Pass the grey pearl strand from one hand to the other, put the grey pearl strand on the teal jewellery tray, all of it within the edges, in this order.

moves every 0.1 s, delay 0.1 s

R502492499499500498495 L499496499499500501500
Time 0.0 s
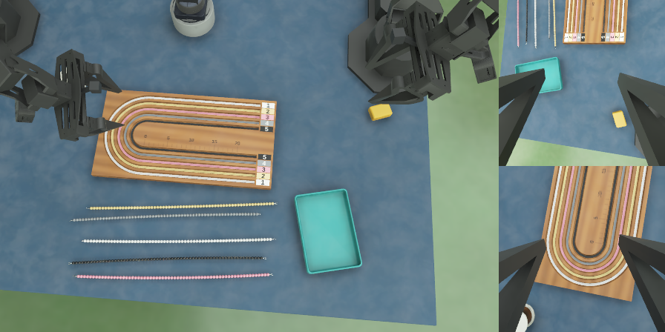C575 R440682327552584514514507401066 L549650322446582480499524597066

R501494495498500499500
R501496489498501500494
R500502476497502501500
R499509461496504503495
R497517447495505505500
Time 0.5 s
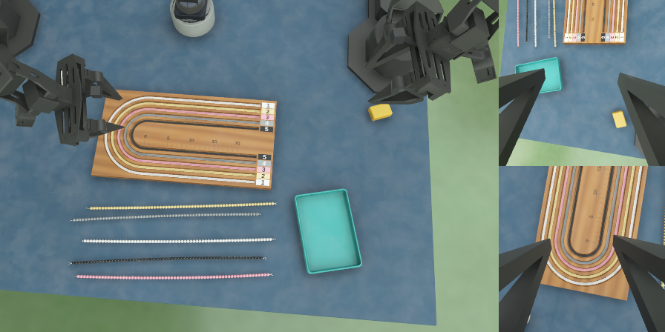C575 R440683324551585512513506401052 L549650322446582480499524597066

R494522436494506507494
R494526430494506508500
R494529428494506509495
R500531432495505507500
R507532440
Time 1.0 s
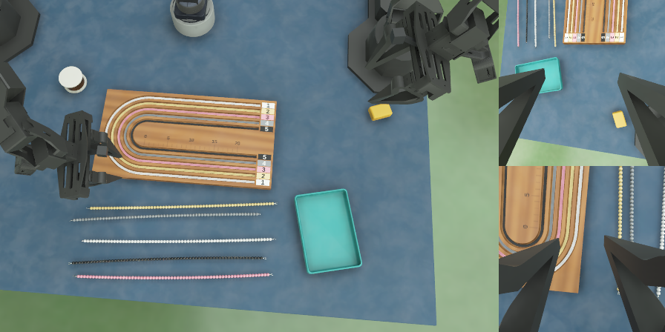C575 R437696299541591504505502400040 L549650322446582480499524597066

R512527453
R514520467
R511509480
R508500489
hold
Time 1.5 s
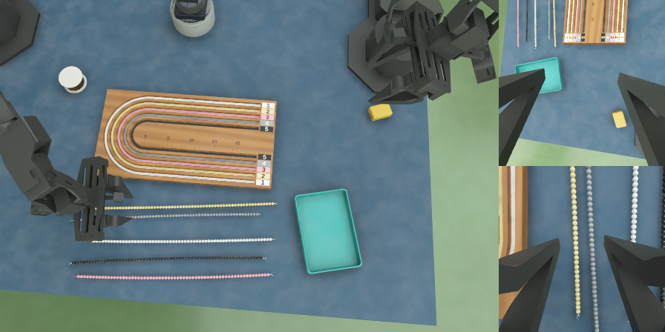C575 R440708284538592502503501400040 L549650322446582480499524597066

hold
R503493496498500499480
R505497494
R506502492
R507508491
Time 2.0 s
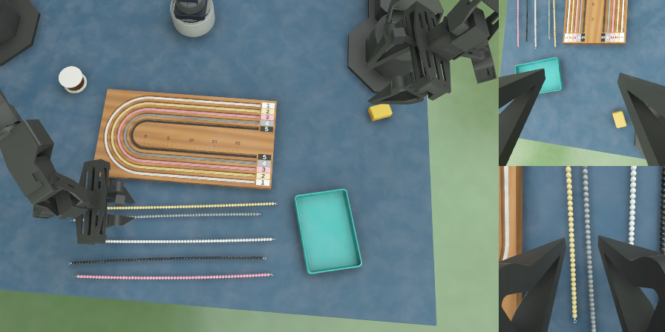C575 R441709283538592502503501400025 L549650322446582480499524597066

R506511492
R506512493
R506509494
R506504495
hold
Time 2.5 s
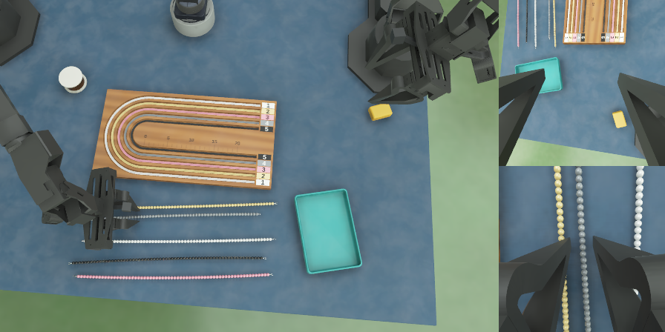C575 R441716282538593502503501400020 L549650322446582480499524597066

hold
R505494497498500498480
hold
hold
hold
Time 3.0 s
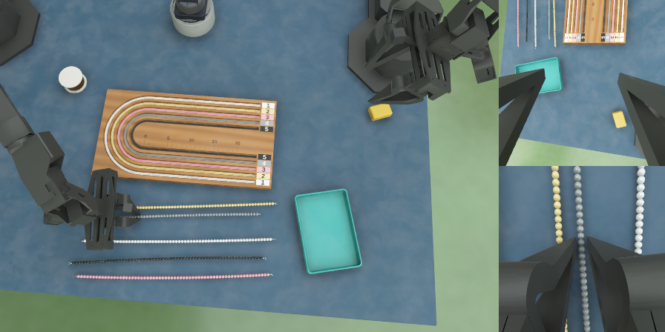C575 R442717282538592502503501400006 L549650322446582480499524597066

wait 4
R504489498 L494497497499500501495
R504483498498501498500 L486497494499500502490
R504471498498502497500 L471498489500500505500
R504456498498504496500 L456497484501500507493
R505436499497505495500 L442496480502500509500
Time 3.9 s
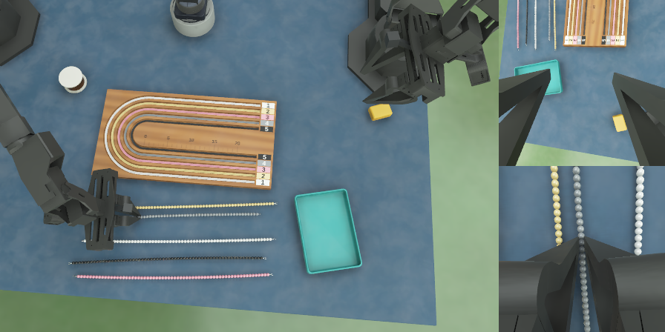C575 R442717282538592502502501400004 L545650321445581480498522597056

R506417498495506493500 L433496478502500511495
R505406499494507492500 L428495477502500512500
R503403502494507492500 L426494476502500512495
R501402504495507492500 L424494475502500512500
R500403506495507492500 L423494475502500513500
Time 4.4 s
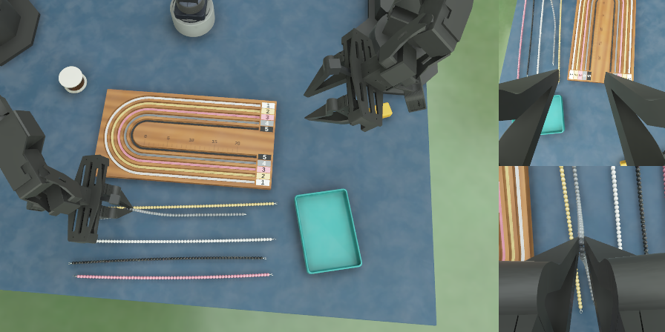C575 R442700283541591499494502400004 L523652314437576484495517598041

R498404508495507492500 L423495475502499513500
R496405510495507492500 L424495475503499513500
R495406512495507493500 L424494473503499513500
R494409513495506493500 L424493472503499513500
R494417513495506493500 L424492472503499513500
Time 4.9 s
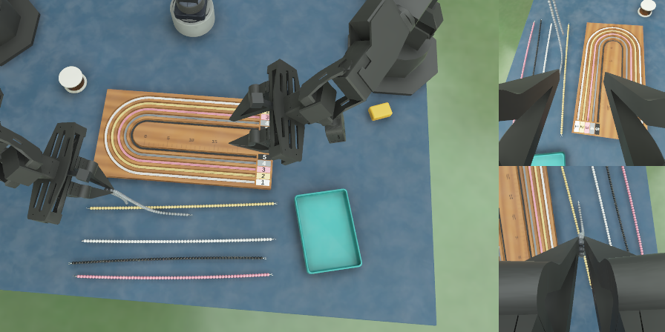C575 R441669286547588494482502402004 L490654304425566488493509599040

R495427512495505494500 L424491473503499513500
R496440511 L429491476502499513500
R497452510495502496500 L436492479502499512500
R498463508 L450491484501499510500
L464490489
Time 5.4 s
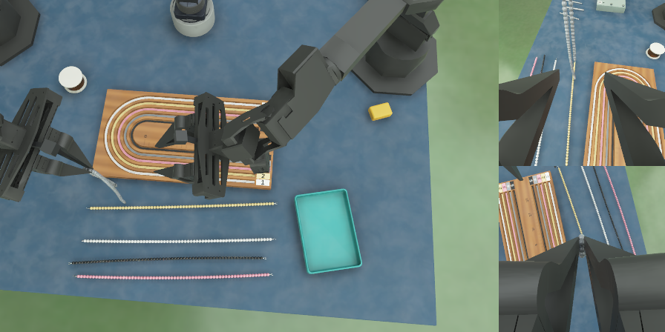C575 R440650289550586490476503403004 L462656294417555491490503600040

L479488494500500505500
L489487497499500504500
hold
hold
hold
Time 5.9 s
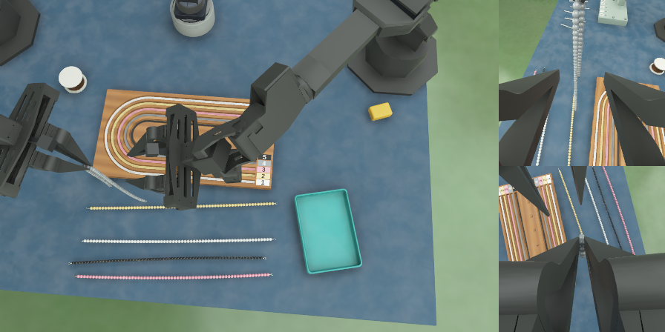C575 R440648289550586489475502403004 L453656291415552491490500599040

hold
hold
L492490498499500503496
L485493496499500503492
L474498494
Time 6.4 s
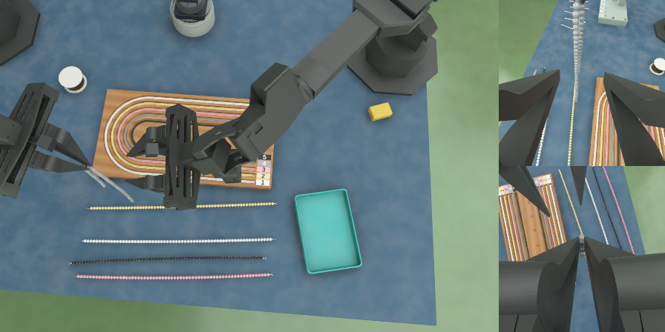C575 R440648289550586489475502403004 L453656291415551491490500599036

R498476505 L467501493498500502496
L467501493
L472498494
L482493496
L490490497
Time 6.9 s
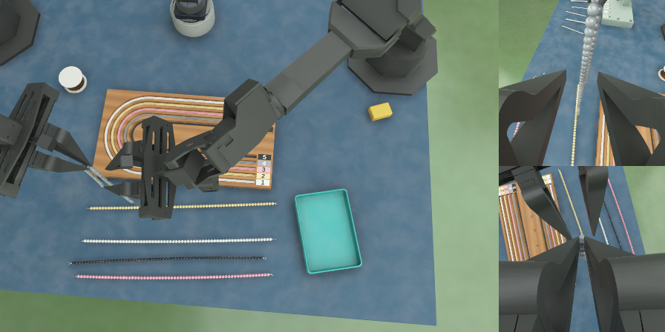C575 R440648289550586489475502403004 L444661289415551491490500599028

L495488499498500502472
hold
L497487501
hold
hold
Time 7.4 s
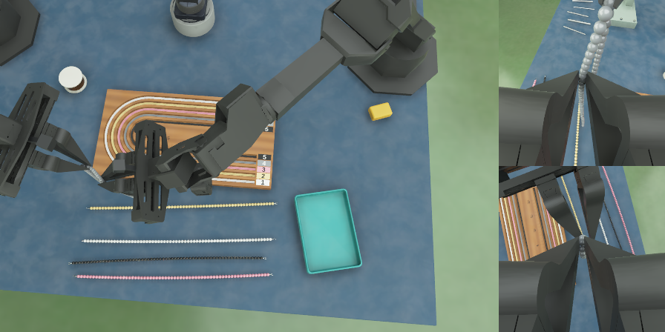C575 R440648289550586489475502403004 L441662287415551491489500599005

hold
hold
hold
hold
R498476505496500497522
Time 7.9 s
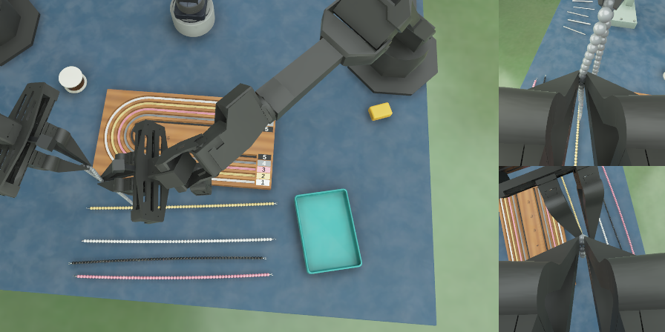C575 R440648289550586489475502403004 L441661287415551491489500599004

hold
hold
hold
R498475505496500497514 L499487501
R495471506 L503487500499500502500
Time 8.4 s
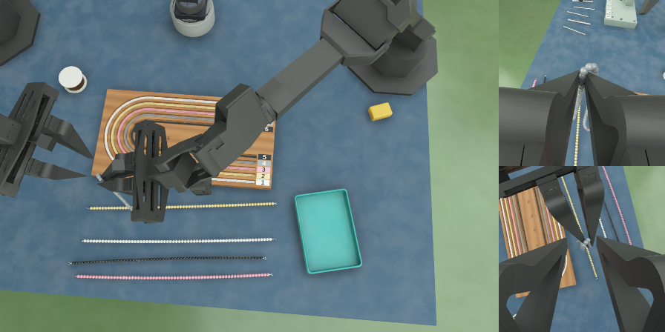C575 R440648289550586489475502403026 L441662287415551491489500599004

R490467508496500497520 L509487499500498500500
R480464514 L520486497501495498500
R470465520495500496517 L534483493502492496500
R459476527 L550475490501489495500
R454489531496501497500 L563472488501487494500
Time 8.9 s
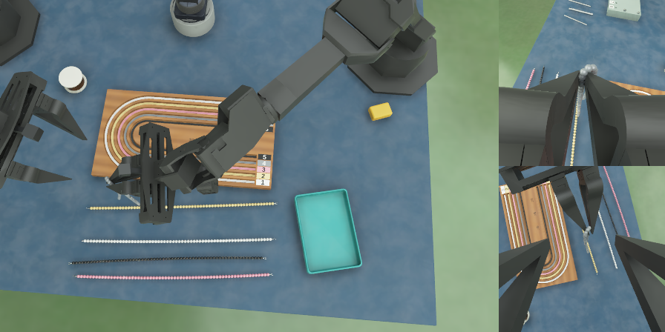C575 R437645291550586489476502403060 L443665287417555490487498599004

R452500534 L571473487502485492500
R453506534 L576475487502484490500
R457507533 L578477488503483489500
R463506529 L579478488503483488500
R473502523 L580479487503483488500
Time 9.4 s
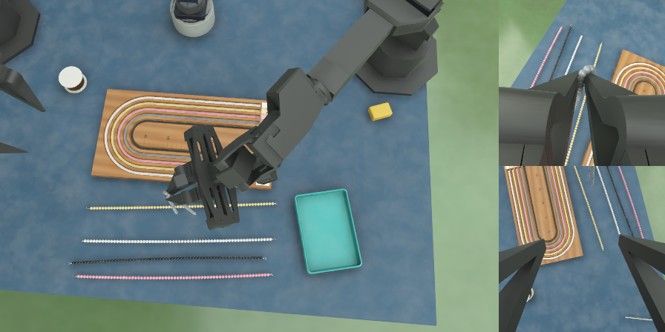C575 R418648304551585488476501403066 L471662281431569478465494593004

R482499516 L581479486503483488500
L581480486503483488500
L580481487503483488500
L579482488503484487500
L578483490503484487500
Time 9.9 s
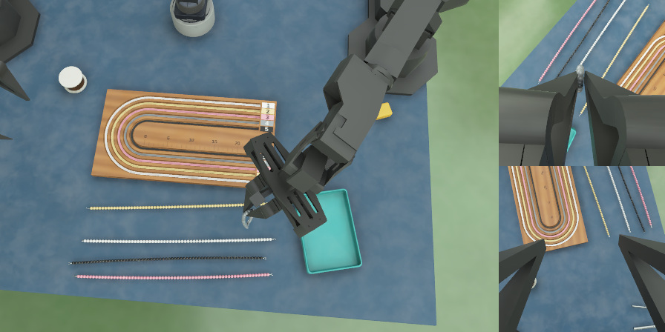C575 R410652310551585488475501403066 L502661274452583471442495582004

L575483491503484488500
L570482492503485489500
L560483494502487491500
L547482495500490493500
L533480496498493496500
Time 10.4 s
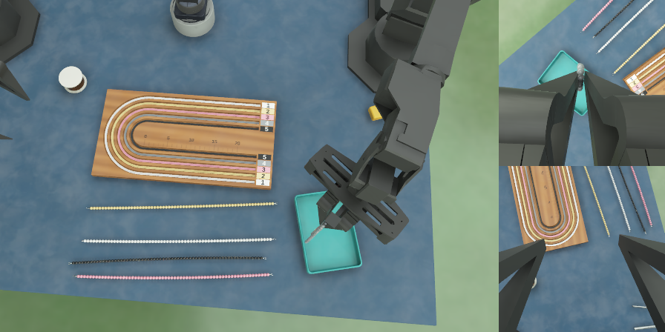C575 R410652310551585488475501403066 L528661270473592471427500569004

L521480497497495498500
L512480498
hold
hold
hold
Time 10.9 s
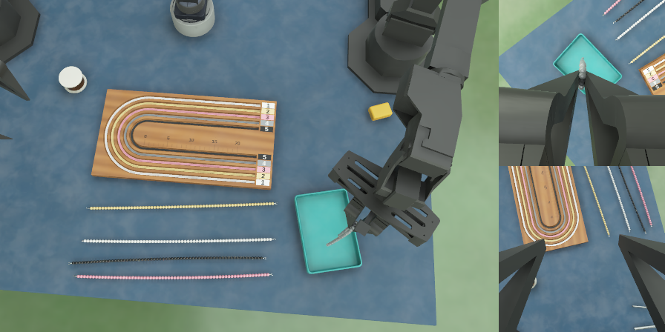C575 R410652310551585488475501403066 L539661269482594472422503562004

hold
hold
hold
hold
hold
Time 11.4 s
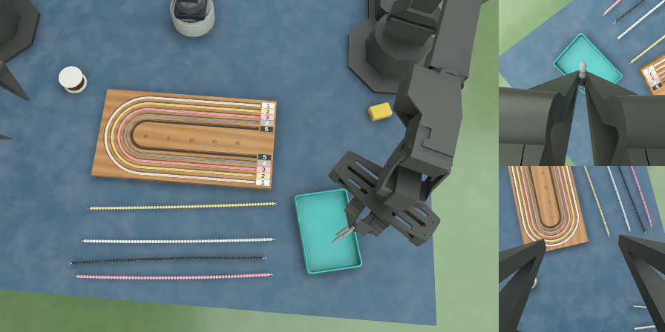C575 R410652310551585488475501403066 L540660269482594472422503562004

L502486500
L502492500
L502504500
L503516501
L503527501
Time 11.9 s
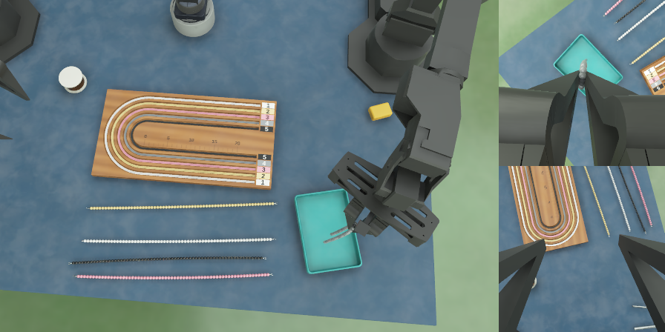C575 R410652310551585488475501403066 L539661268482594471422504562004

L503533500
L502535501
L502536503497500501500
L503536508
L503536512
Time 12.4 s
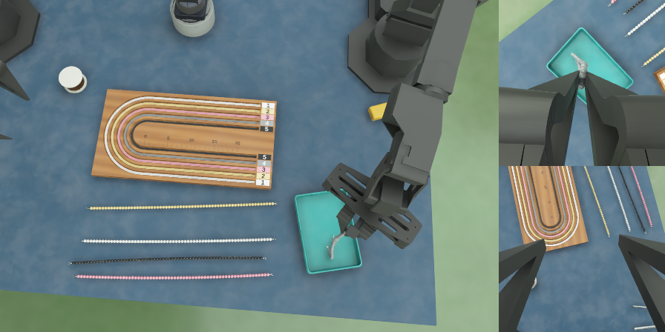C575 R410652310551585488475501403066 L540678269482594470422504562004

L502535516
L500532518
L495530518
L492528517
L491526512
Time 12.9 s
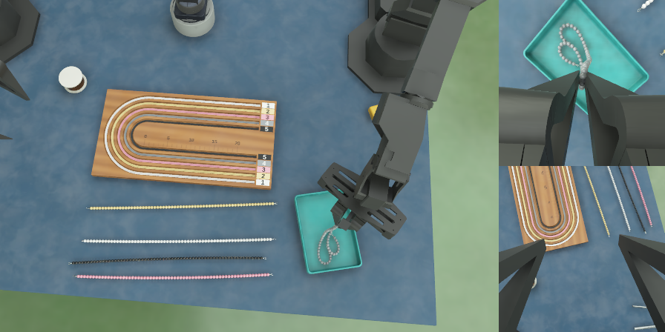C575 R410652310551585488475501403066 L542695274482594471422504562004

L492525508
L495527503
L497527501
L497523499
L498517498
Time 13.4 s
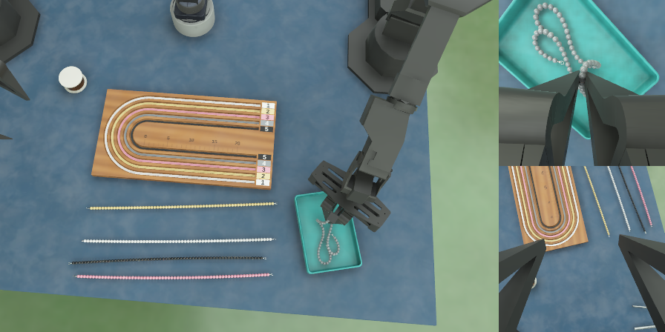C575 R410652310551585488475501403066 L539708279482593469422505562004

L498510498
hold
hold
hold
L498498499499500500520
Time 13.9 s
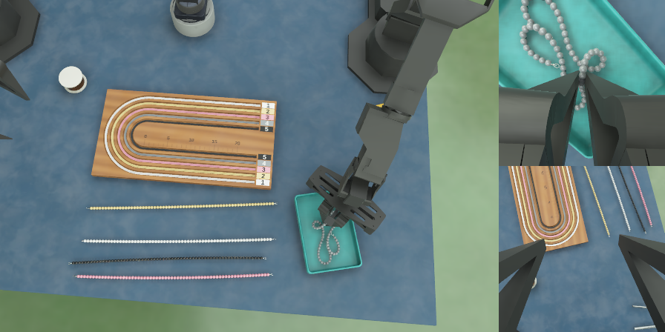C575 R410652310551585488475501403066 L539713278481593469422505562004

hold
hold
hold
L498497499
L498493500
L499488501499500501506
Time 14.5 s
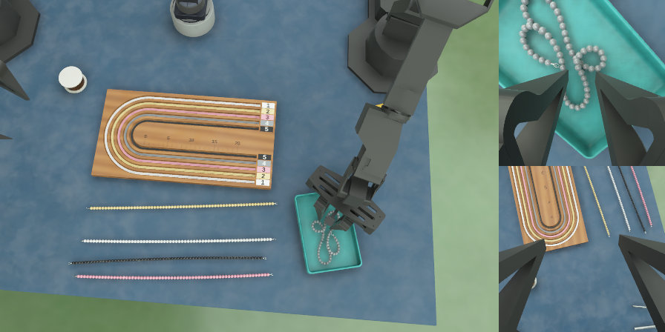C575 R410652310551585488475501403066 L539713278482593469422505562024

L499477502
L500464503499500501519
L501451505
L503444507496500501527
L506440513
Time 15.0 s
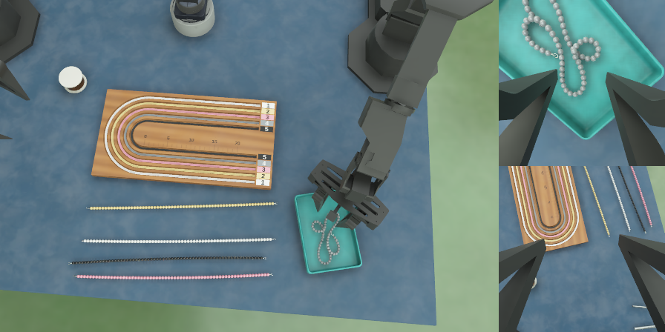C575 R410652310551585488475501403066 L540708281483594472422504562048

L509439519
L511444523497501502500
L512453525
L510464520
L507474515
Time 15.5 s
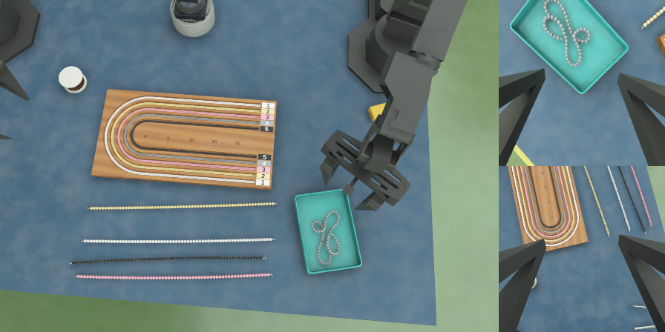C575 R410652310551585488475501403066 L543688288482594470422505562066

L504483509
hold
hold
hold
hold
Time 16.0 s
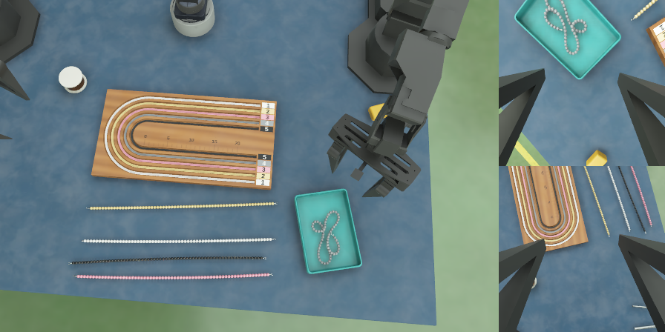C575 R410652310551585488475501403066 L545683292481594470422504563066

hold
hold
hold
hold
hold
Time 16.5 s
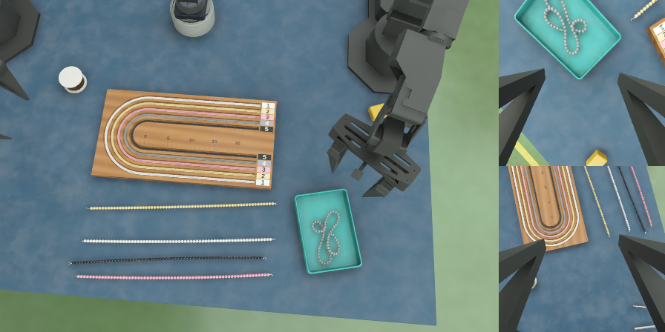C575 R410652310551585488475501403066 L545684292481594470422504563066

hold
hold
hold
hold
hold
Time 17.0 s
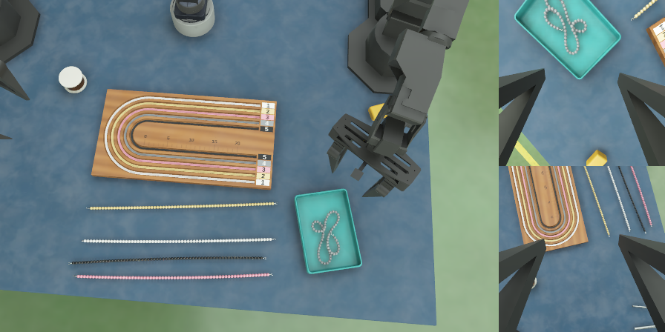C575 R410652310551585488475501403066 L545684292481594470422504563066

done
